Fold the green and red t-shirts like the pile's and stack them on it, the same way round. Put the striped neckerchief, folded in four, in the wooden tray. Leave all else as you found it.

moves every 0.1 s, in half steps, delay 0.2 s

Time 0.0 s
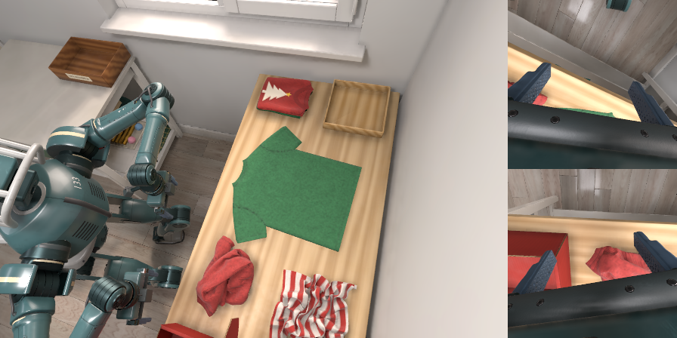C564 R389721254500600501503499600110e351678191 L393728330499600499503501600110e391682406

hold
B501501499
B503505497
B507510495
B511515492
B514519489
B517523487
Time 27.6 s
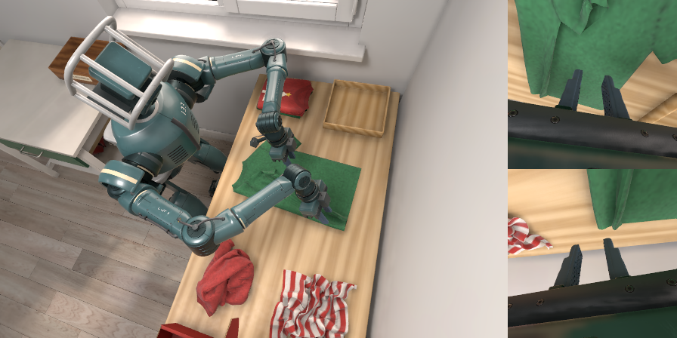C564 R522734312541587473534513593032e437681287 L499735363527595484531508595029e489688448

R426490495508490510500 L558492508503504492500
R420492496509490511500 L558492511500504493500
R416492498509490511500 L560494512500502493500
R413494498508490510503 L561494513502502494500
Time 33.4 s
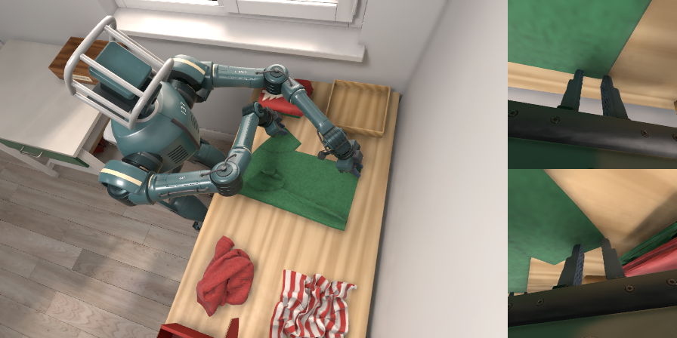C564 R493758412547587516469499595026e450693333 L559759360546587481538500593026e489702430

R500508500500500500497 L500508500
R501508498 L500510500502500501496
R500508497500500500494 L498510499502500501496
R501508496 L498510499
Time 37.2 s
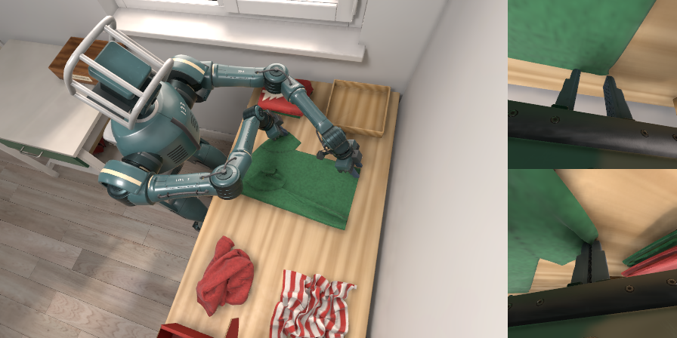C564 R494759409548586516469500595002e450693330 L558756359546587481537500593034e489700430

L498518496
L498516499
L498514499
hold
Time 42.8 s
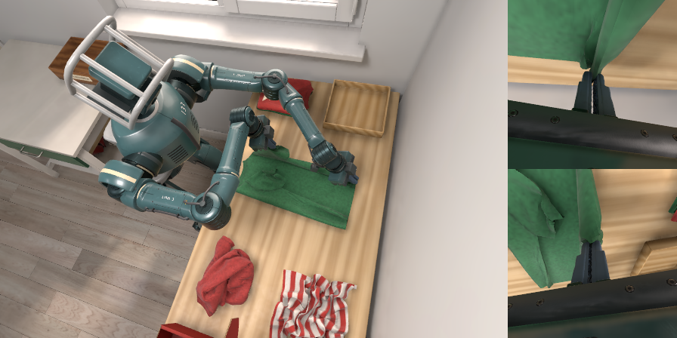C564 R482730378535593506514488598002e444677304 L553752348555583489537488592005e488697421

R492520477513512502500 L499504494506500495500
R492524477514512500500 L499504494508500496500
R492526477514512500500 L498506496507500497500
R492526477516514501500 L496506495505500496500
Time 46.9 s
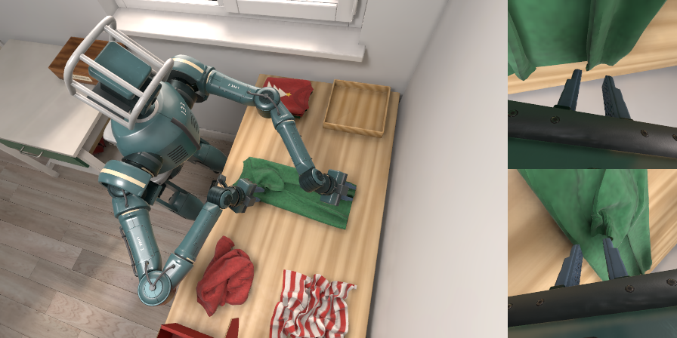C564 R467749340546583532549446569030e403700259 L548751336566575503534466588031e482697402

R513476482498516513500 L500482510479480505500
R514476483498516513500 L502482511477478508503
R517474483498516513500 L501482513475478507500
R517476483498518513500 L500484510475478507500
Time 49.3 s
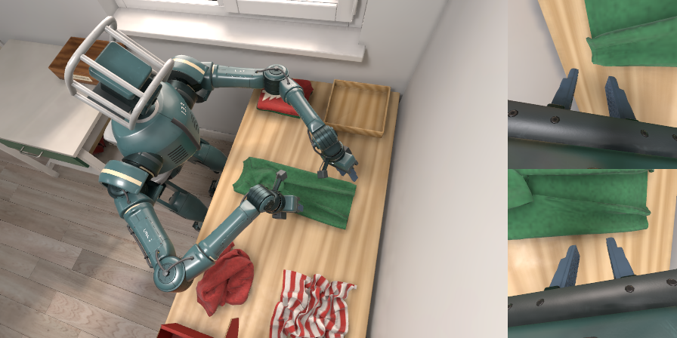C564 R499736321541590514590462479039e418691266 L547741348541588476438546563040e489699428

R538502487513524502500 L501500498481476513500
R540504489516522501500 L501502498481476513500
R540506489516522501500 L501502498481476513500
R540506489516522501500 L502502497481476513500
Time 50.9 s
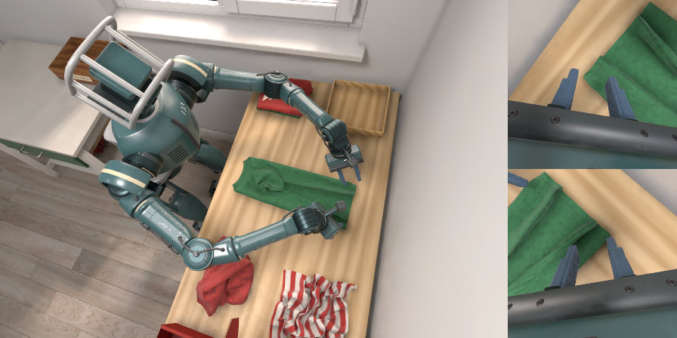C564 R532743312549584523554491416039e432700280 L549746345529584454405523480040e488708430

R522530500510516500500 L506524495486482520500
R518526503508514499500 L506520495490486515500
R513522502506510499500 L505516496490490510500
R509516501504508501500 L504510498493492507500
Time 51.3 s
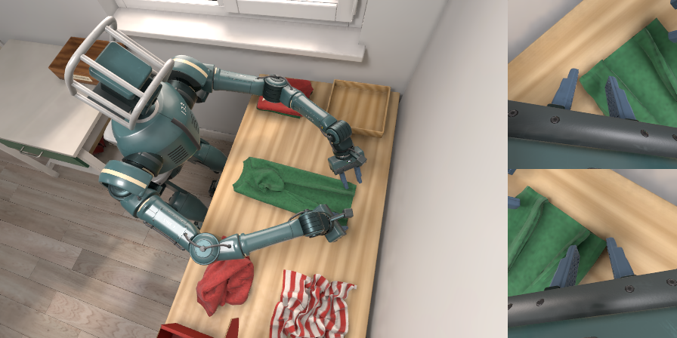C564 R537750311551583523543498410039e435704285 L550750344524583449406505465040e488711428

hold
L498502499
hold
hold
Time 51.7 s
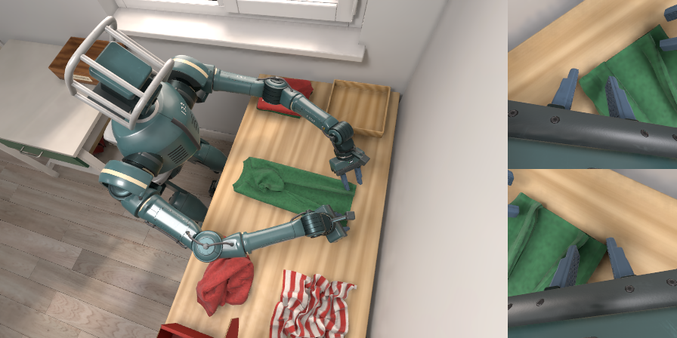C564 R539752312552582523539501408039e436705287 L551752343522582447408500461040e487712427

hold
hold
L500498500
L500496500
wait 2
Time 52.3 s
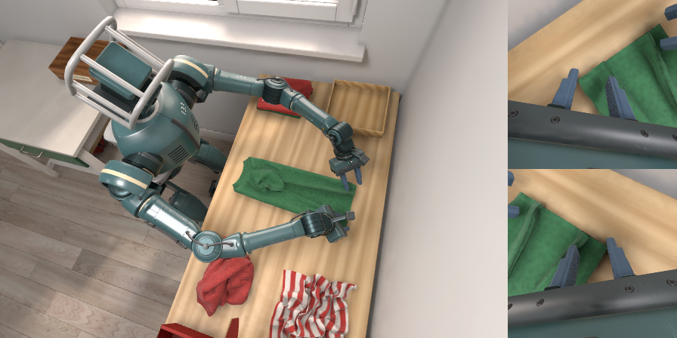C564 R538752312552582523539501408039e436705286 L551752343522582447408500461040e487712427

hold
R499506502 L498506499
R497516505 L492516497
R496524509 L488526496
R495526511 L488528496
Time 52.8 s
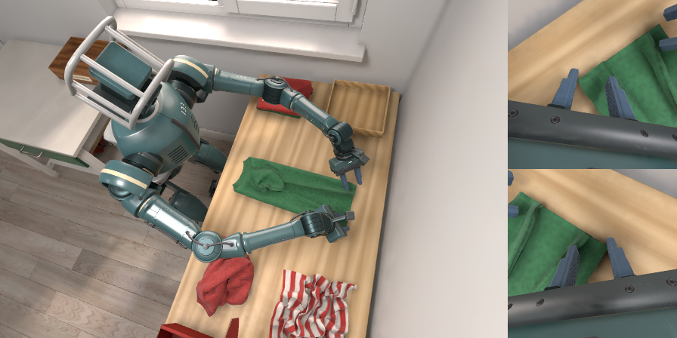C564 R538753312552582523539501408039e436706286 L550753343523582447408500461040e487712427

R496522509 L490522498
R498516503 L494514498
R500512500 L500510500
L500510500
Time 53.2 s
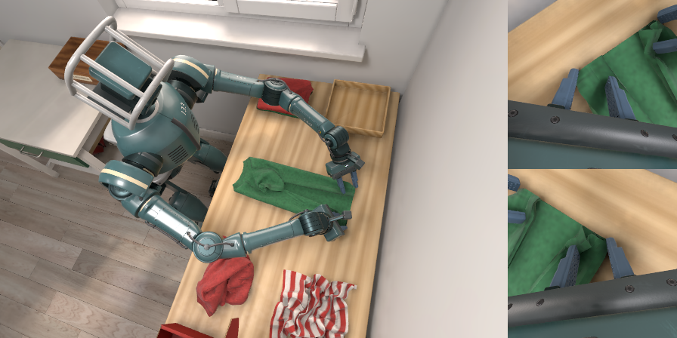C564 R538757314553582523539500408039e435708286 L548758342523582447408500461040e486715428

L500510500
L500510500
L500510500
L500512500
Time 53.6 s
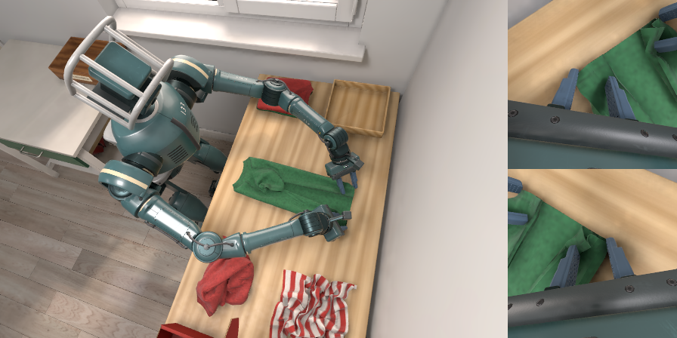C564 R538757314553582523539501408039e435708287 L548759342523581447408500461040e486716428

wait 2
R499512502499500502496 L500512500502500501496
R498512503 L498512499
R498512503499500502495 L497512500502500501496
R498512503 L496512499
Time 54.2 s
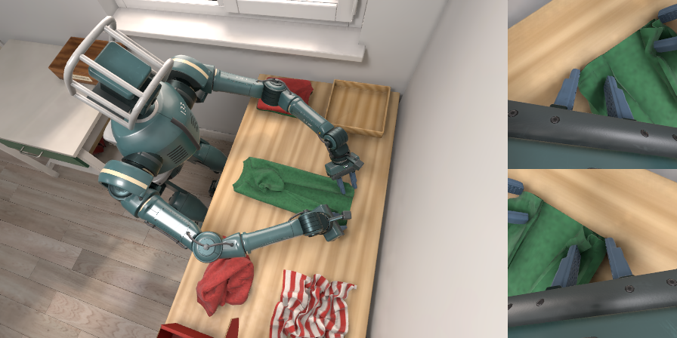C564 R537757314553582523539501408035e435708287 L548759342523581446408500461036e486716428

R499512502499500502496 L497512500502500501497
R498512503 L496512499
R498512503499500502497 L496512499503500502495
L494512498
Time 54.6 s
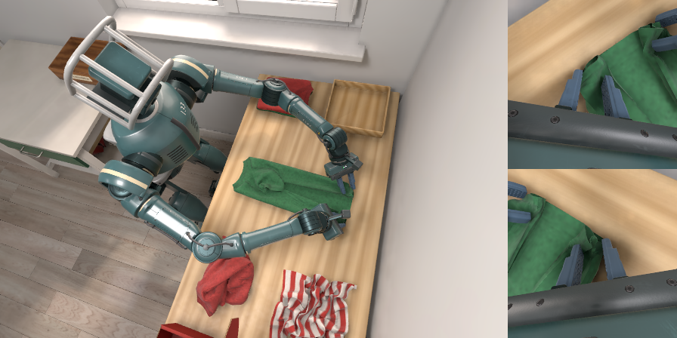C564 R537757315553581523539501408028e435708286 L547759342523581446408500461029e486716429

R498514503499500502496 L496512499502500501497
L496512499
R498512503499500502496 L496512499502500501496
hold
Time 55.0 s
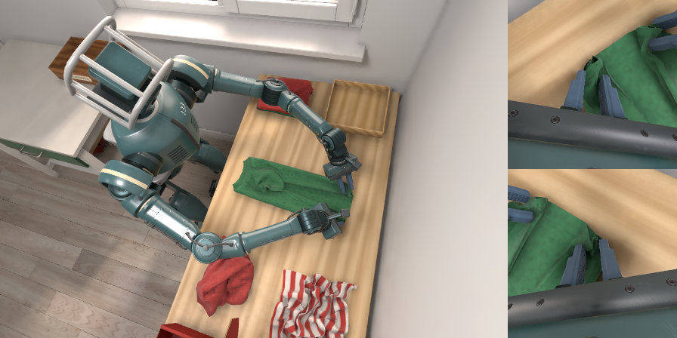C564 R537757316553581523539501408021e435708286 L546759342523581446408500461021e486717429

R498512503498500503497 L496512499503500502497
R497512505 L494512498
R497512505499498502493 L494512498502500501493
R496512509499498502493 L491512496502500501493
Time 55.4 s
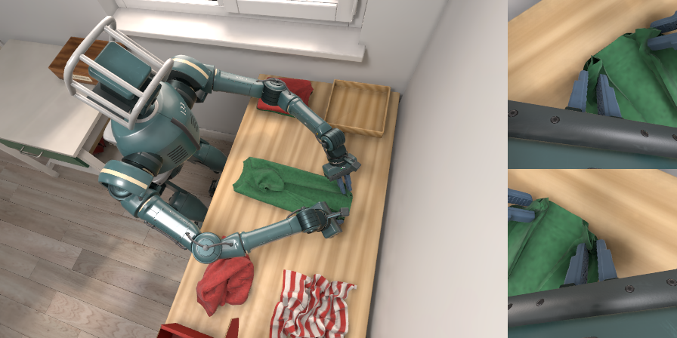C564 R536757316553582523539500408014e435708286 L545759341523581447408500461014e486717429

R495512507 L494512498
R497512505 L496512499
R499512502500500503500
hold
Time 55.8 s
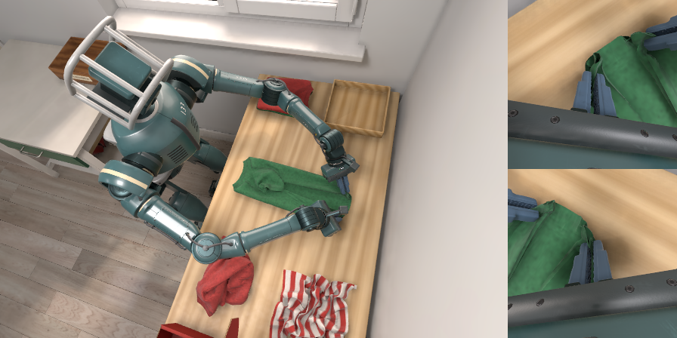C564 R536757318553582523539500408006e435708286 L544759341523581447408500461006e486717430

hold
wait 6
R493506503 L493506503502502501500
R487500505500496503500 L487500505
R480490508500494503500 L480488508504504501500
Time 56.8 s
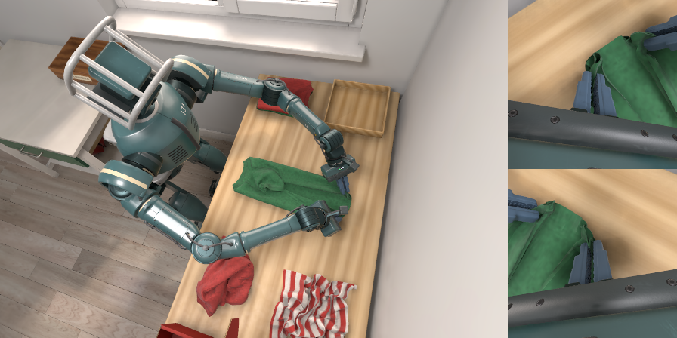C564 R536757318553582523539500408006e435708286 L544758341523581447408500461006e486717430

R476478510499494502500 L476476510503506500500
R473468511499494502500 L475466512504506498500
R470464511499492502500 L471464514504506498500
R468462512500492503500 L469464513504508498500
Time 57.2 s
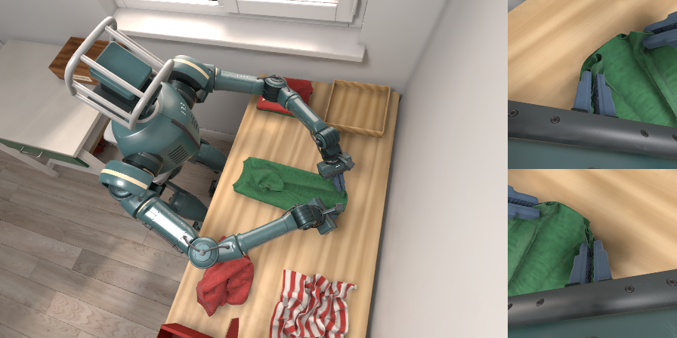C564 R531754320551582524542500409006e433707283 L540755343522582447407501464006e486717433

R468464512500492503500 L469464513503508500500
R468464512500490503500 L469464513503508500500
R468466512500490503500 L466464513503506500500
R466468513500492503500 L466464513501506498500
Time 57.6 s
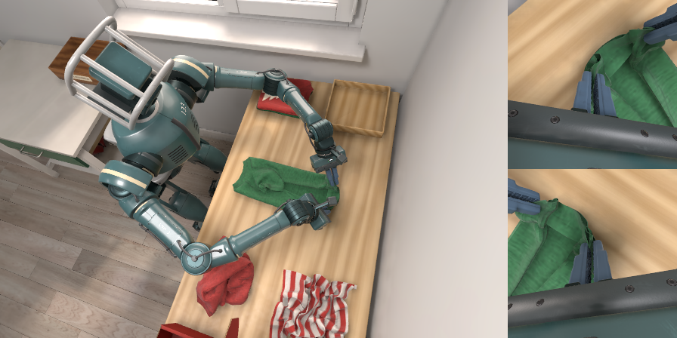C564 R524747322548583527548501412006e430704278 L533747345520583448405504469006e487714439

R468466514499492502500 L469466513502508497500
R468464512499492502500 L468468512504508498500
R466466513499492502500 L466466513503508500500
R466466513499492502500 L466466513502508501500
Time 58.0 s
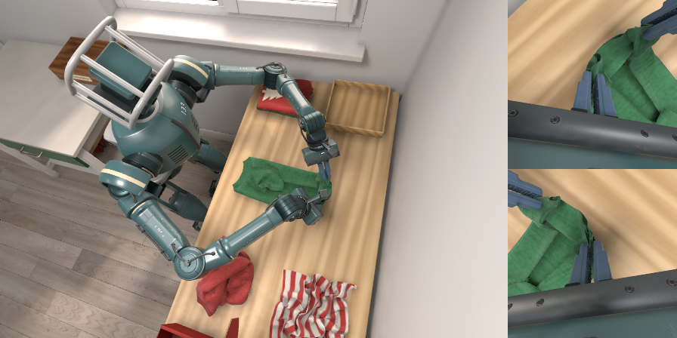C564 R517739325545584530553501415006e427700274 L527739348519584449404506474006e488711444

R466466513499490502500 L466466513502508501500
R466468513499490502500 L465468512503508500500
R466468513499492502500 L465468512503510500500
R468466514499492502500 L466466513502510501500
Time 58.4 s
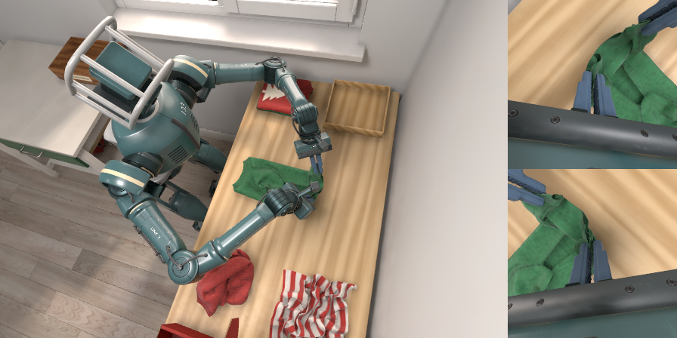C564 R510732328543585532559501419006e424697272 L519732351516584449402507480006e488708447

R466468513499490502500 L465468515502508501500
R465468515499490502500 L464468514503508500500
R466468513499492502500 L465468512503508500500
R469470513500494500500 L470472511502508501500
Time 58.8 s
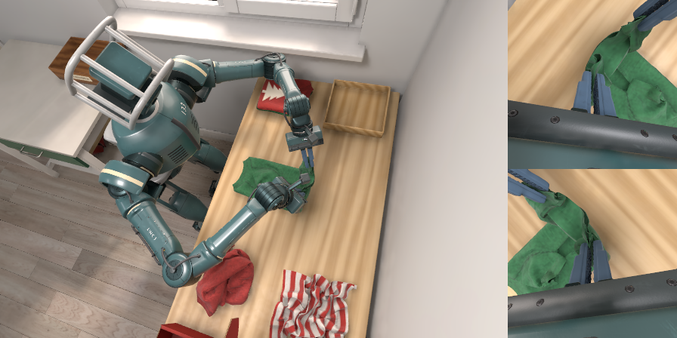C564 R503725331540585534564501423006e422694270 L512725354513585449401507486006e488705450

R475476512500494500500 L474478509502506501500
R482484509499494502500 L481484506502506501500
R487490505 L485490504
R493494503 L493496503
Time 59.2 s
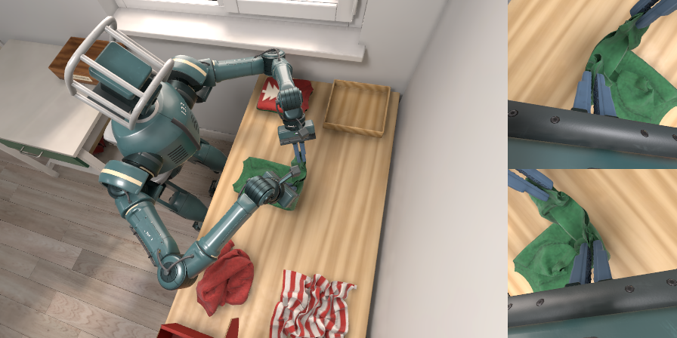C564 R497719334538586535567501426006e420691268 L506719356511586450401507492006e488703452

hold
hold
hold
hold
hold
